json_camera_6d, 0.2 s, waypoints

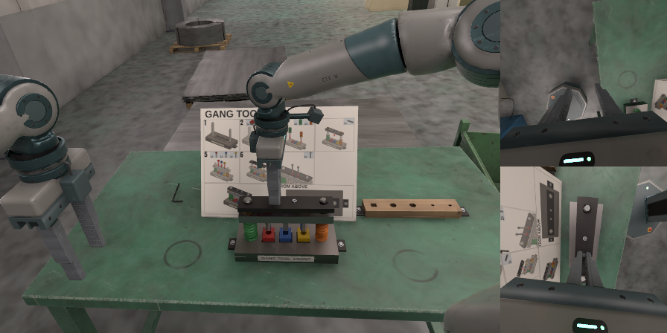R 56 68 756, 7 84 54, -17 55 -82, 8. L -265 144 544, 6 84 54, 9 -54 83, 57. Base. Camera 1485, -7 -84 -54
{"right": {"position": [0.056, 0.068, 0.756], "rotation": [0.983, 0.033, -0.181, -0.169, 0.545, -0.821], "gripper": 0.008}, "left": {"position": [-0.265, 0.144, 0.544], "rotation": [-0.994, 0.003, 0.112, 0.093, -0.543, 0.834], "gripper": 0.057}, "base": [0.000, 0.000, 0.000]}

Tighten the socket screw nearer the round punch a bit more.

{"right": {"position": [0.056, 0.068, 0.756], "rotation": [0.983, 0.031, -0.181, -0.168, 0.545, -0.821], "gripper": 0.000}, "left": {"position": [-0.265, 0.144, 0.544], "rotation": [-0.994, 0.003, 0.112, 0.092, -0.544, 0.834], "gripper": 0.057}, "base": [0.000, 0.000, 0.000]}
